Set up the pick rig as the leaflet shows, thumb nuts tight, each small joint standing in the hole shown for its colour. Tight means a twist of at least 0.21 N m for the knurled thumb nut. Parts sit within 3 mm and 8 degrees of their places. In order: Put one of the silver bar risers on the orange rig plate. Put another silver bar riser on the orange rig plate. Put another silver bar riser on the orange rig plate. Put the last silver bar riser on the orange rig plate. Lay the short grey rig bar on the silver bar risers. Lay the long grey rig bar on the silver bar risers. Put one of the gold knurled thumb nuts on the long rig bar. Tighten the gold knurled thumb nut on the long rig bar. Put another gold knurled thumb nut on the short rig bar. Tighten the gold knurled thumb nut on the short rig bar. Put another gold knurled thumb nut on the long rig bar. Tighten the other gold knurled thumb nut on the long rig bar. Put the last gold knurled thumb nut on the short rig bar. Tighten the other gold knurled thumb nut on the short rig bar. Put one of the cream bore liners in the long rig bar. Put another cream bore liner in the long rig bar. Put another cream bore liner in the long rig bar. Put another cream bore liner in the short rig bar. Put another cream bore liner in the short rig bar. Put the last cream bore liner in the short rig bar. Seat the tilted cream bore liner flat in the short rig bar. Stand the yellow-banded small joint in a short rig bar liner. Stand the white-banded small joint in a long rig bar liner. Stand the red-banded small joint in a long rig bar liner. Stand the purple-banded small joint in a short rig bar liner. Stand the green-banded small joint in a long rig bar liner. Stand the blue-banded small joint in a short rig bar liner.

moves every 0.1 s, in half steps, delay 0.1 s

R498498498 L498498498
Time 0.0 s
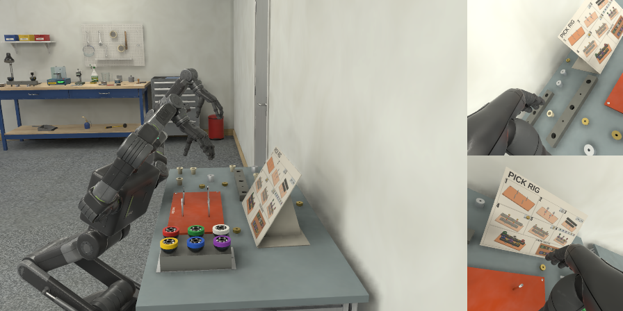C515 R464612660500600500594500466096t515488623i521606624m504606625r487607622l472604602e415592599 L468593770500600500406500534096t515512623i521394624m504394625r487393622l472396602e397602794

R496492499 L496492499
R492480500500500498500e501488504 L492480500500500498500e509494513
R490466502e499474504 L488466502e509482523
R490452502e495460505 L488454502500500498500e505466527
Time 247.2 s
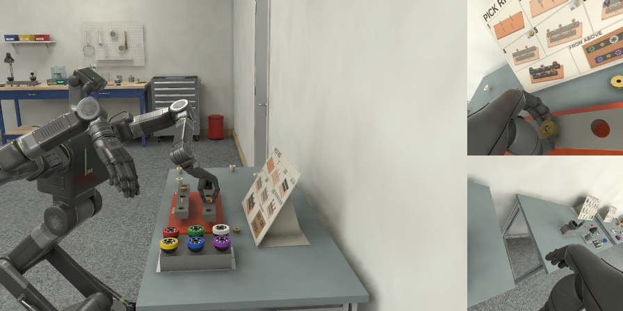C515 R424598526500600500572500430096t515488623i521606624m504606625r487607622l472604602e337585526 L473655652499600500408499460021t515471624i524434625m506435625r490460562l479461556e443579713

L500498502498616500500t501478493i498511497m500509497r500500497l500500498
L500496502498614500500t502479493i498510497l500500498e483508597
L500496502498608500500t501481494i498509497m500508497r500499497l500499498
L498496500498594500500l500499498
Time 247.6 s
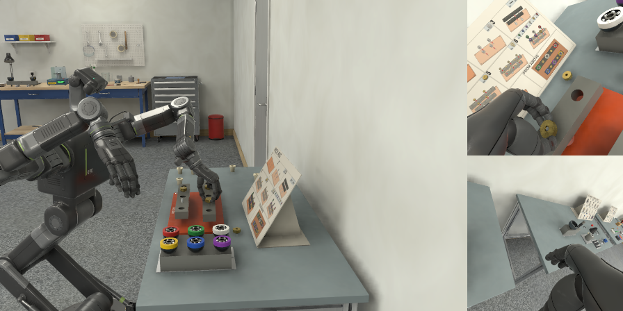C515 R424598526500600500572500430096t515488623i521606624m504606625r487607622l472604602e337585526 L473655652499600501412499547022t515471624i524434625m506434625r490460558l479460553e440579737

L498498500498578500500t501482494m500507497e489510539
L498498500498568500500r499499499l500499499
L500496500498568500500t502481494i499509498m500508497l500499499
L500496500498566498500t502479494r500498499e504546520
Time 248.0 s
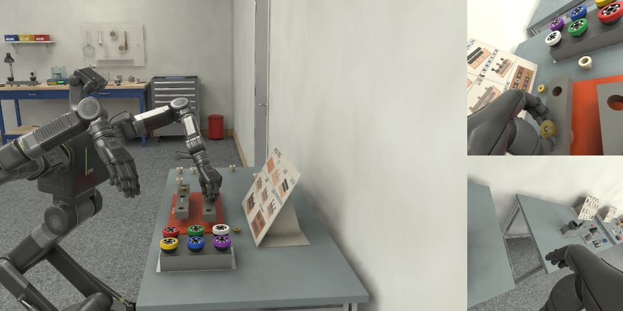C515 R424599526500600500572500430096t515488623i521606624m504606625r487607622l472604602e337585526 L473656652499600501448499585022t514471624i524435625m506434625r490459557l478459551e438582744

L500496500500564498500t502478493i499510498m500509497e509574516
L498496500500568500500r500498499e513590506
L498496498500578500500t502479493i498509497m500508497e516596487
L498496500498588500500t502481494i498508497m500507497e518586466
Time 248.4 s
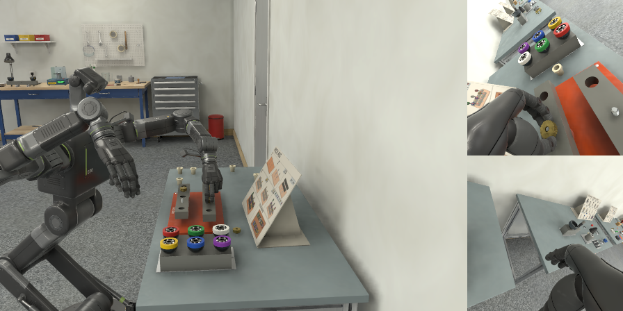C515 R424598526500600500572500430096t515488623i521606624m504606625r487607622l472604602e337585526 L474655652500600501494499600022t514472625i524435626m506435625r490457556l478458551e441599745

L498496500498584500500t501482495m500506498
L498496498500572500500i499508498
L496496499500544500500t500491498i500504499m500503499
L496498501500508500500t499500500i500500501m500500499
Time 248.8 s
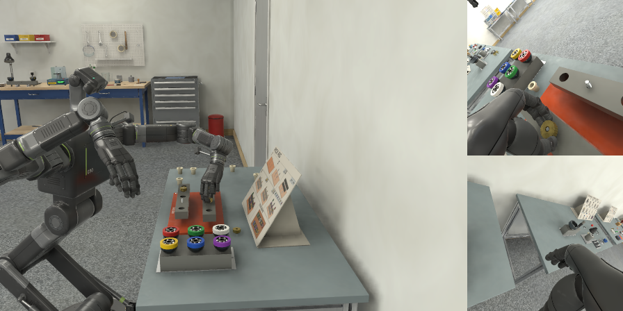C515 R424599526500600500572500430096t515488623i521606624m504606625r487607622l472604602e337585526 L474655652500600500541500591022t515472625i524435625m506435625r490457556l478458551e443607737

L496498501502468500500t500501500i500499500m500499500
L496498501502432500500t500501500i500498500m500498500e487478545
L498498502500414500500t501501499i500497499m500497500e482460553
L496498503500414500500t501501499i500497500m500497500
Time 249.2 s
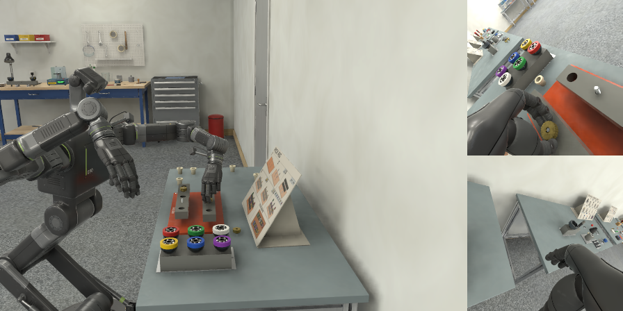C515 R424599526500600500572500430096t515488623i521606624m504606625r487607622l472604602e337585526 L474656652500600501504499600028t514475625i524433625m506433625r490457556l478458551e441603744

L498498502500420500500t501503499i500497500m500497500r500502504l500501503
L498500502500424500500m500497500
L498498502500424500500t500501500r500502507l501502506
L496498503500426500500i500499500r500500504e501492496
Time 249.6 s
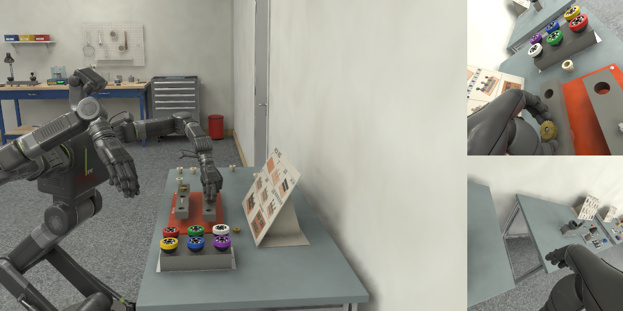C515 R424599526500600500572500430096t515488623i521606624m504606625r487607622l472604602e337585526 L473656652500600501450499587033t515478624i524430625m506429625r490459560l478460554e439595747

L498498500500424500500r500500504l500500503
L500498500498414500500r500500502l500500502
L500496500500404498500r500500502l500500502
L498498502500396498500r500500502
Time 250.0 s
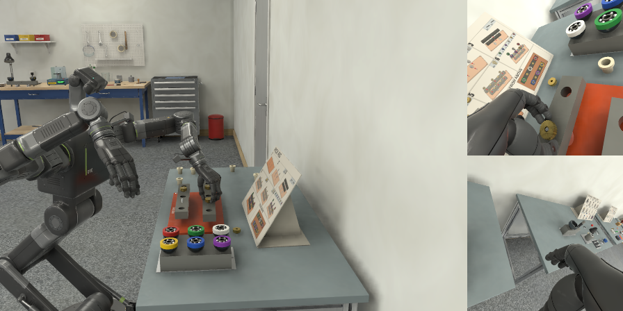C515 R424599526500600500572500430096t515488623i521606624m504606625r487607622l472604602e337585526 L473656652499600500410499544033t515477624i524429625m506429625r490459564l478460558e442595741

L500498500500390500500e525494409
L500498502500384500500r500501501
L498498502502382500500
L496500503502384502500e509488390
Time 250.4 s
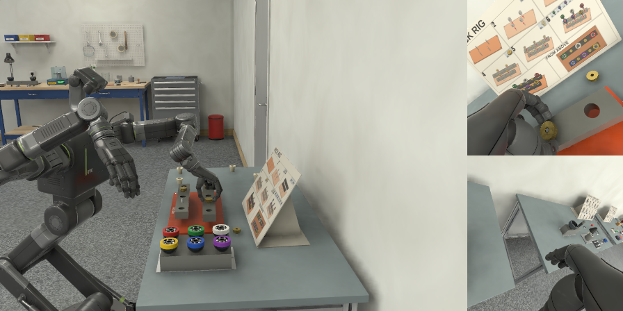C515 R424599526500600500572500430096t515488623i521606624m504606625r487607622l472604602e337585526 L474655652500600499403500475033t515477624i524429625m506429625r490459566l478461559e445595728

L496500503503384504500e497452391
L498496502502382502500e489450392
L498494502502382500500i500501500e485470405
L498498502500400500500t500494500i500506500m501505500e487486425
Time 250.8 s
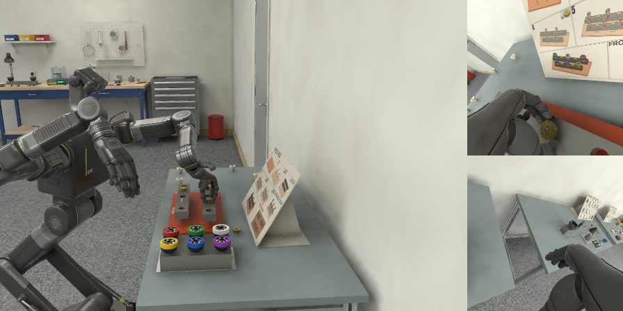C515 R424599526500600500572500430096t515488623i521606624m504606625r487607622l472604602e337585526 L473656652500600500462500407033t515477624i524429625m506429625r490460566l478461559e445589702

L498496502500422500500t500489500i500511500m501511500e488490447
L498496502500452500500t500489500i500505500
L498496502500480502500t500500499i499501500m499500500
Lt502488496i498506498m499505497r500500499l501500499
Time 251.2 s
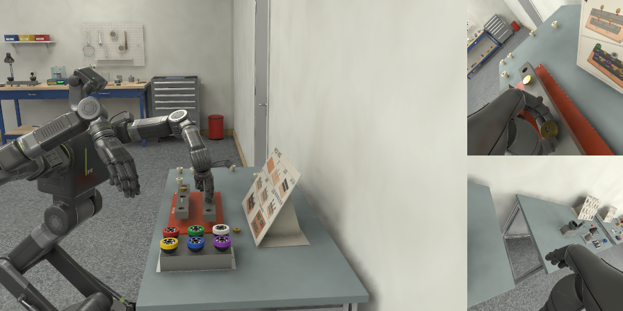C515 R424598526500600500572500430096t515488623i521606624m504606625r487607622l472604602e337585526 L474655652500600500500500400024t514473625i524434626m507434626r490460566l478461559e443588695

Lt504475491i498513496m499510495r500500497l501500497
Lt504468488i498516494m499514494
L498498502500506498500t504470488i497516494r500500497
L498498502500518498500t504469488i497518494m500514494r500500497l500500498
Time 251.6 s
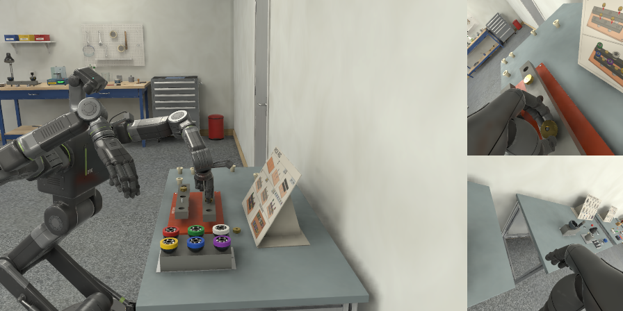C515 R424599526500600500572500430096t515488623i521606624m504606625r487607622l472604602e337585526 L474656652500600500500500400021t515471624i525435625m505435625r490460563l479460557e443588695

L499498504498548500500l500500498
L499498504498584500500r500500497l500499498e502468538
L498498502500606500500
L498498502500614500500t504469487r500499497l500499498e499464567
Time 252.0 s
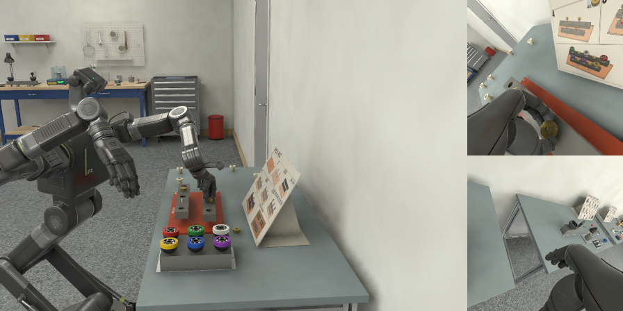C515 R424599526500600500572500430096t515488623i521606624m504606625r487607622l472604602e337585526 L473656652500600500458500409021t515471624i525436626m506435625r490460560l479460554e443584700

L500498502500616500500
L500498502500614500500e495476587
L498498502500616500500r499499498l500499498
L498498502498616500500
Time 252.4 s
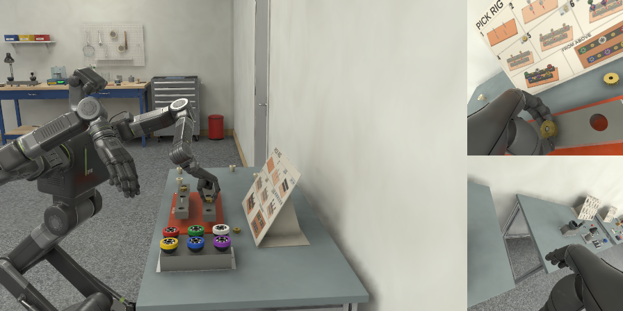C515 R424598526500600500572500430096t515488623i521606624m504606625r487607622l472604602e337585526 L473656652500600500405500469021t514471624i525436626m506435625r490459558l479459552e443578715

L498498500498614500500e485508601
L498498500500610500500r500498499
L498498500500602500500e480496565
L498498500498586500500
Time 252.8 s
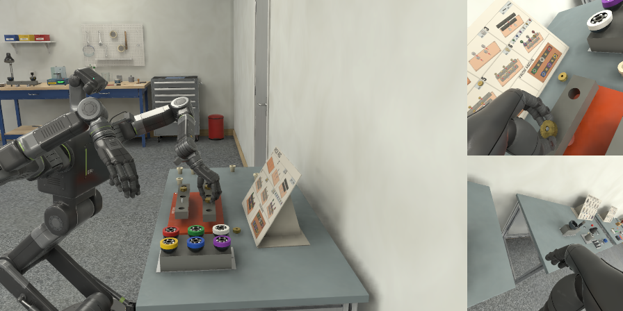C515 R424599526500600500572500430096t515488623i521606624m504606625r487607622l472604602e337585526 L473656652500600501412499547020t514471624i525436626m506435625r490458556l478458551e440579735

L498498500498572500500
L498498500498566500500
L498496500500564500500t506469487e504538522
L498496498500566500500e509570523
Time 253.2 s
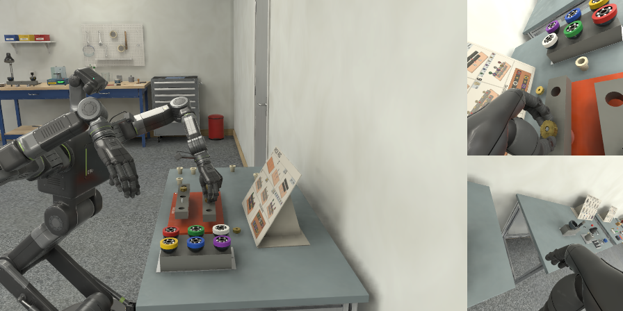C515 R424598526500600500572500430096t515488623i521606624m504606625r487607622l472604602e337585526 L474656652499600500447499585020t514471624i525436626m506435625r490457556l478458551e438580742

L498498498500566500500e511586516
L498496500498572500500e513592502
L496496499500584500500e516598478
L496496501500590500500e520586455
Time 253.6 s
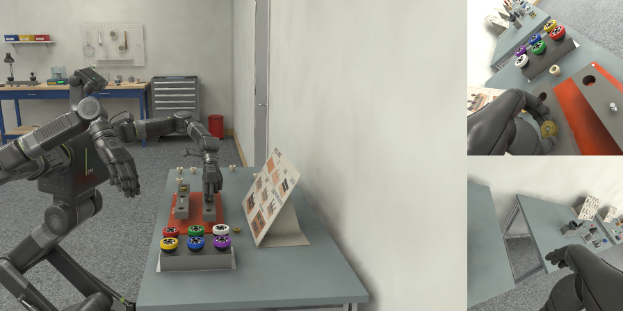C515 R424598526500600500572500430096t515488623i521606624m504606625r487607622l472604602e337585526 L474656652500600501493499600021t515471624i525436626m506436625r490457556l478458551e440596745

L496496501498580500500
L496496499498562500500t503475491i497513495m499510496
L496498499500526500500t501491498i499505499m500504499
L496500501502490500500t500501500i500499500m500499500
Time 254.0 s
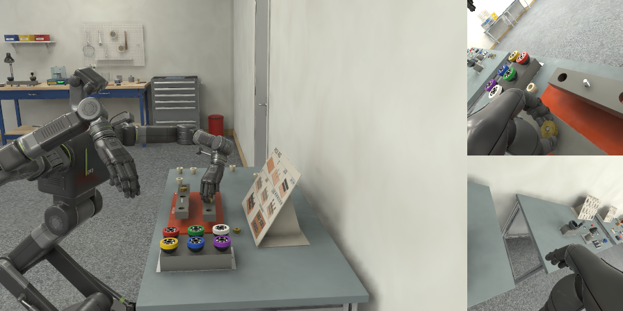C515 R424599526500600500572500430096t515488623i521606624m504606625r487607622l472604602e337585526 L474656652499600499542501591021t516472624i524436625m506436625r490457556l478458551e443608737

L496500503502448500500m501498500
L496500503502420500500t500501500i500498500m500498500e482466554
L498498502500410498500t501501500i500497500m500497500
L498496502500416498500t501504500i500493500m500494500r500501501l500501501
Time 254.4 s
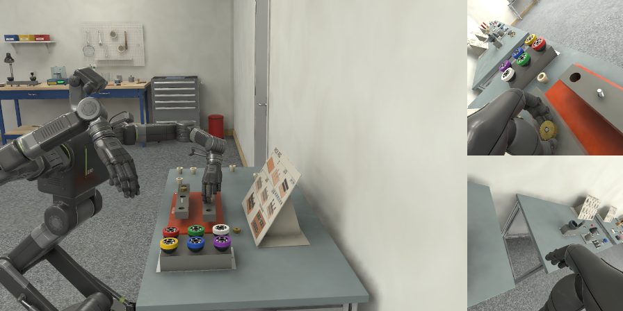C515 R424598526500600500572500430096t515488623i521606624m504606625r487607622l472604602e337585526 L474656652500600501496499600027t515475625i525434626m506433625r490457556l478458551e441603745

L498498502500422500500i500495500m500494500r500501502e490460520
L498498500500422500500t500502500i499497500m500497500r500502506l501502505e495452505
L498498500500424500500m500500501r500501504l501501504
L496498501500424500500t500499500m500501500r500503505l500500504
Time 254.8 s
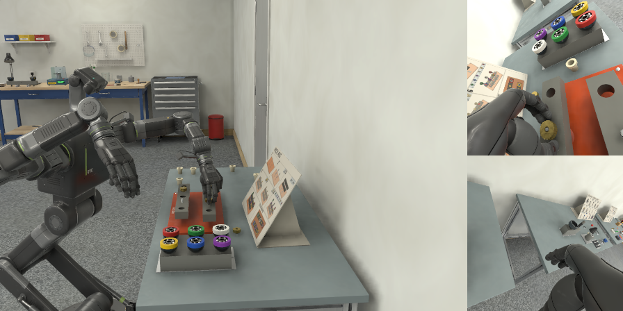C515 R424599526500600500572500430096t515488623i521606624m504606625r487607622l472604602e337585526 L473656652500600501449499586035t515478624i524429626m506428625r490459560l478460554e439596747

L498498502500420500500m500501500r500502503l500501504e511488471
L500498502500408498500r500501503
L500498502500398498500r500500502l501501503e521486433
L500496500500390498500
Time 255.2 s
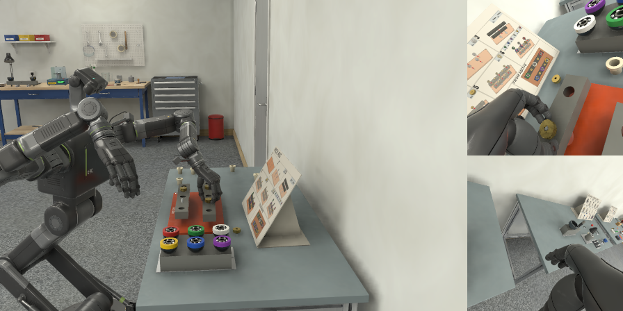C515 R424599526500600500572500430096t515488623i521606624m504606625r487607622l472604602e337585526 L473656652500600500409500542034t516477624i524429626m506429625r490461564l478461558e441593742

L500496500500386500500r500499501
L498498500500384500500r500499501e518502396
L498500502502384502500r500499501
L496500503502384502500e502484389
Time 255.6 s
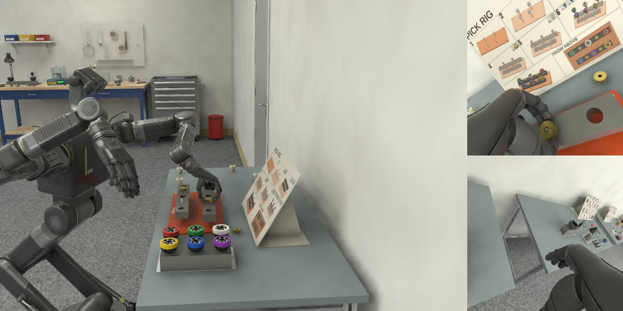C515 R424599526500600500572500430096t515488623i521606624m504606625r487607622l472604602e337585526 L474656652500600499411500454034t516477624i524429626m506429625r490460565l479461560e446593719

L495502503502384502500e491458392
L498494502502384500500e487468403
L498494502500390500500t499496500i500505500m500504500e487488423
L496498503500410502500t499490500i500511500m500509500e488498441
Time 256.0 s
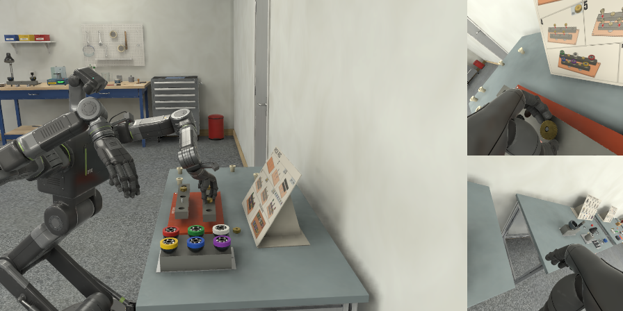C515 R424599526500600500572500430096t515488623i521606624m504606625r487607622l472604602e337585526 L474656652501600500463500407033t515477624i524429626m506429625r490460566l479461560e445588703

L498496502500442500500t500497500i500502500m500501500e490492459
L498498502500484500500t501489497i499505498m500504498r500500499l500500499
L498498502498524500500t504477492i498510496m499509496r500500497l500500497
L498498502498568500500t505468487i498516494m499515494l501500497e499470527
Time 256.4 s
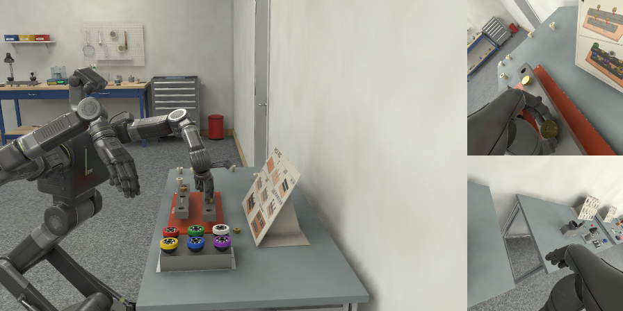C515 R424599526500600500572500430096t515488623i521606624m504606625r487607622l472604602e337585526 L473656652500600500489500401023t515472624i524433625m506434625r490460565l479461559e443586696

L501496504500600500500t504470488r500500497
L501496504500614500500t503473490i498516495m500512495r500500497l501499497e503474567
L500496502500616500500t503471488i497517495m500513495
L500496502500616500500t503470488r500500497
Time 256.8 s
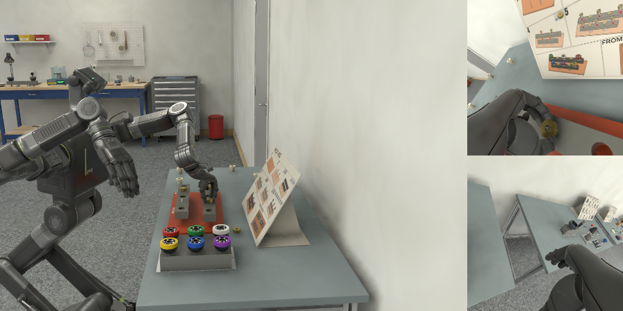C515 R424598526500600500572500430096t515488623i521606624m504606625r487607622l472604602e337585526 L473656652500600500431500428021t515471624i524434625m505435624r490460561l479461555e443581705

L500496500500614500500r500500497l500500498e494484593
L500496500498614500500t504470488l500500498
L500496500498614500500e485500601
L498496500498614500500t504474491i499514496m500510496r499499498l500499498
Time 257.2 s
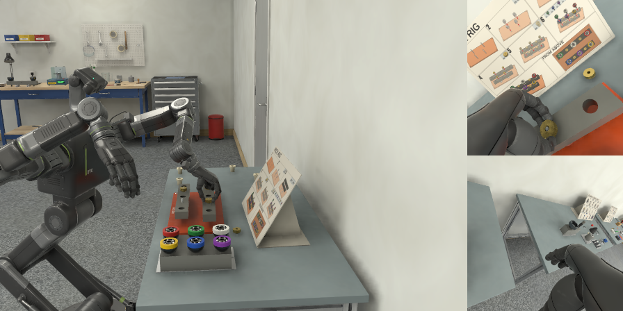C515 R424599526500600500572500430096t515488623i521606624m504606625r487607622l472604602e337585526 L473656652499600500400499502021t514471624i523434625m505435624r491460558l479460553e442578724

L498496500498608498500t503477492i499512496m501509497e481506577
L498498500498592500500t503474490i498514495m500510496
L496498499498576500500t502478493i498512496m500508497r500498499l500499499
L498496498498568500500t501477492i498513496m500509496
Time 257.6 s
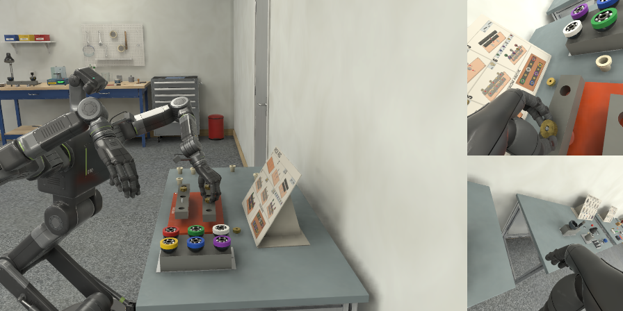C515 R424599526500600500572500430096t515488623i521606624m504606625r487607622l472604602e337585526 L474656652499600501425499567021t516471624i524434625m505435625r490459557l479459551e439579740

L498496500500566500500t501476491
L498496500500566500500t501473490i498514496m501511496r500499500e505548517
L498496498500566500500t501470488i498516495m500512495e510578518
L498496498498568500500e513590506
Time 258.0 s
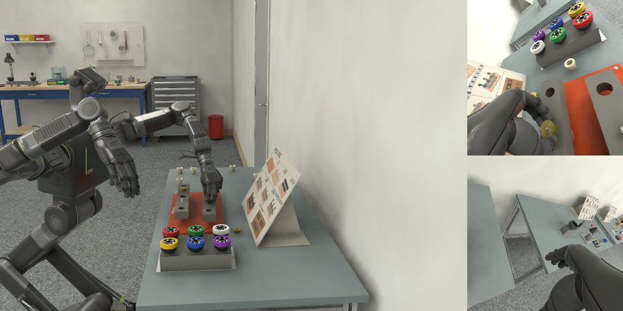C515 R424599526500600500572500430096t515488623i521606624m504606625r487607622l472604602e337585526 L474656652499600501468499595021t518471624i524435625m506436624r490457556l478458551e439589745

L496496499498580500500t499469487m500511495e516598487
L496496501498590500500t497469487e518588466
L496498501500588500500
L494496499500574500500t494470488
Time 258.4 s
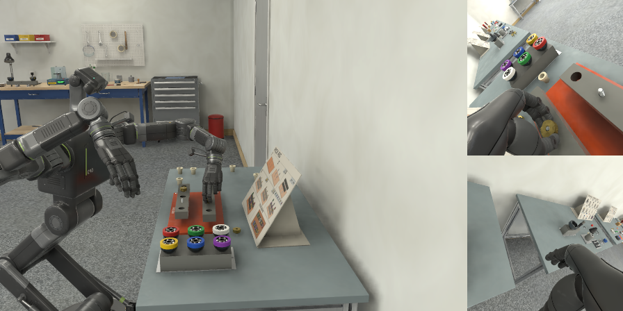C515 R424599526500600500572500430096t515488623i521606624m504606625r487607622l472604602e337585526 L474656652500600500525500597020t522471624i525435625m505437624r490457556l478458551e442605740

L498498500500496500500
L498498502500470500500t491470487m501509496
hold
Lt492470487
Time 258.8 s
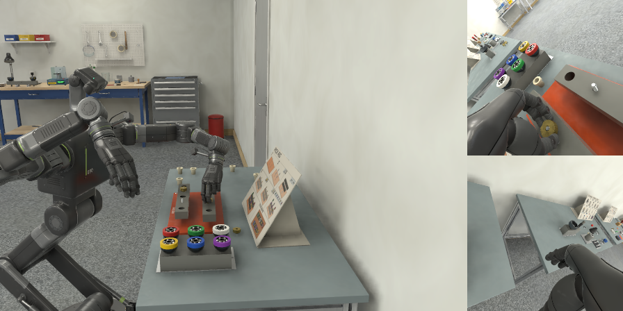C515 R423598526500600500572500430096t515488623i521606624m504606625r487607622l472604602e337585526 L474656652500600500523500597020t520471624i525435625m505436624r490457556l478458551e442606741

hold
Lt497474490i497514495
Lt496487496i499506498m500505498
Lt500501500i500499500m500499500
hold
Lt499501500i500498500m500498500
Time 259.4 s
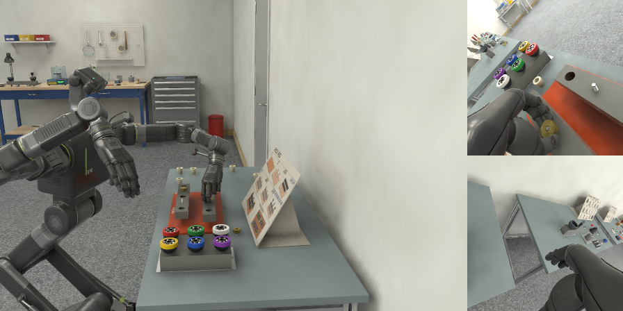C515 R424599526500600500572500430096t515488623i521606624m504606625r487607622l472604602e337585526 L474656652500600500523500597022t520472624i525434625m505436624r490457556l478458551e442606740

Lt499501500i500498500m500498500
Lt499503500i500496500m500496500
Lt497506500i499495500m500493501r500501502l500501504
Lt495506500m501495501r500502506l500501503
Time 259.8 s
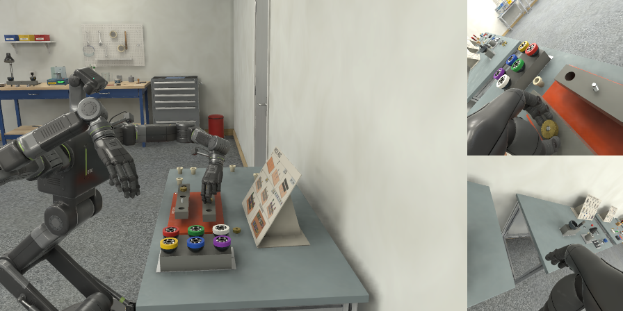C515 R424599526500600500572500430096t515488623i521606624m504606625r487607622l472604602e337585526 L474656652500600500524500597031t520476624i525430625m505431625r490457556l478459551e442606740

Lt496503500r500501504l501502506
Lr500501503l500500503
Lt499499500r500500502l500500503
Ll500500502
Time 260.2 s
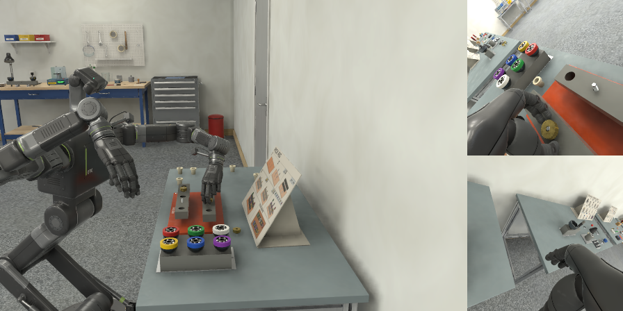C515 R424599526500600500572500430096t515488623i521606624m504606625r487607622l472604602e337585526 L474656652500600500524500597037t516479624i524428625m506428625r490459561l478460557e442606740

Lr500500502
Lr500500502
Lr500500502l500500501
L498490502r500500502
L498480502t500501500i500499500m500498500
L498464502500496500500t500505500i500495500m500494500r500501501e500476502
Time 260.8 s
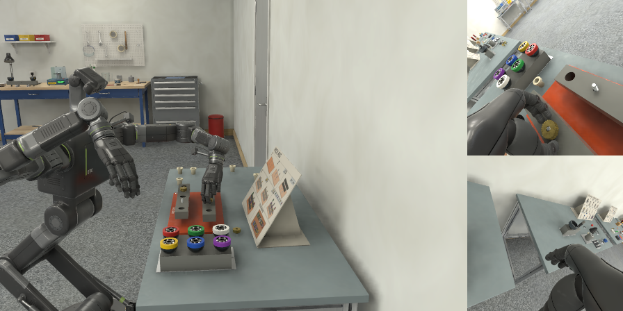C515 R424599526500600500572500430096t515488623i521606624m504606625r487607622l472604602e337585526 L474655652500600500524500597036t515479624i524427625m506428625r490459565l478460559e442606740

L500450500500488500500r500501501l501501501
L507444493500478500500
L517446482500468500500m500499500
L528466468500464500500
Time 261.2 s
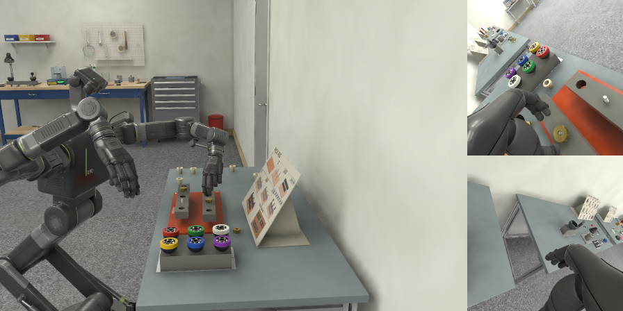C515 R424598526500600500572500430096t515488623i521606624m504606625r487607622l472604602e337585526 L476644650500600500510500600046t515483624i524423625m506422625r490460566l479461560e442599740

L538492458500462500500
L542518453500460500500
L540530455500460498500e509492462
L538534456500460498500
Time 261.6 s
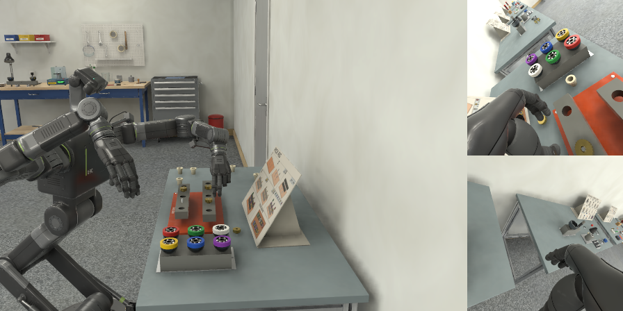C515 R424599526500600500572500430096t515488623i521606624m504606625r487607622l472604602e337585526 L484646641499600501482499598046t515484624i524423625m506422625r490460566l479461560e444597732

L538532458500462498500
L537534458498462498500
L538536458498460498500
L538536456500460498500
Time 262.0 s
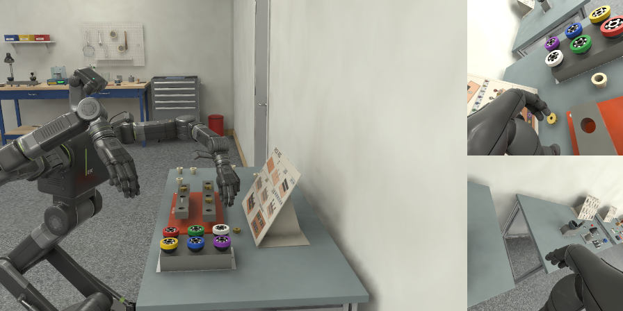C515 R424599526500600500572500430096t515488623i521606624m504606625r487607622l472604602e337585526 L491652632499600500459500591046t515484624i524423625m506422625r490460566l479461560e446597725

L538536456500462498500
L533532463500466498500e501500434
L528526468500470498500e499502441
L520516478500478498500e497502456
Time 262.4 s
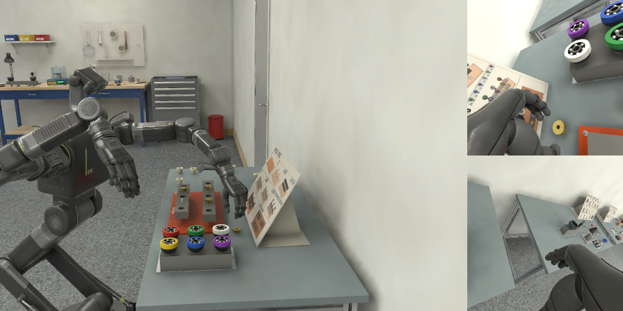C515 R424598526500600500572500430096t515488623i521606624m504606625r487607622l472604602e337585526 L500660623500600500435500576046t515484624i524423625m506422625r490460566l479461560e447598709

L512512487500486500500
L507504496500492500500
hold
hold
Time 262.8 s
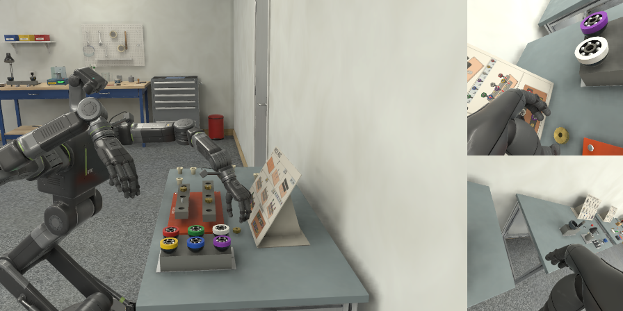C515 R424599526500600500572500430096t515488623i521606624m504606625r487607622l472604602e337585526 L502662621499600500429500571046t515484624i524423625m506422625r490460566l479461560e446598705

L498498502500500498500
hold
hold
L498502502
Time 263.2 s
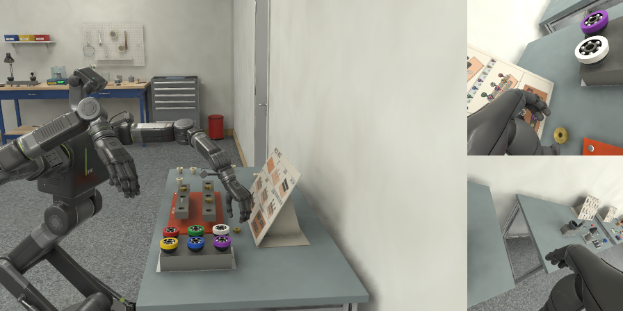C515 R424599526500600500572500430096t515488623i521606624m504606625r487607622l472604602e337585526 L502662621500600500429500571046t515484624i524423625m506422625r490460566l479461560e446598706

L498510502
L498524502
L498536502
L496542503
